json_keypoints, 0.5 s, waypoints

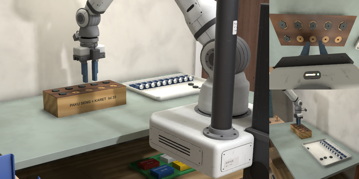R 586 143 117, 0 0 -100, 10 -99 0, 31. Base. Camera -813 948 506, 78 -56 -26, -58 -81 0
{"arm": {"points": [586.5, 143.2, 236.9, 583.5, 168.2, 116.8, 588.9, 117.4, 116.9]}, "base": [0.0, 0.0, 0.000]}

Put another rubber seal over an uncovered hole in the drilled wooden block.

{"arm": {"points": [582.8, -55.2, 236.7, 575.6, -30.6, 116.7, 588.6, -80.0, 116.7]}, "base": [0.1, 0.0, 0.000]}
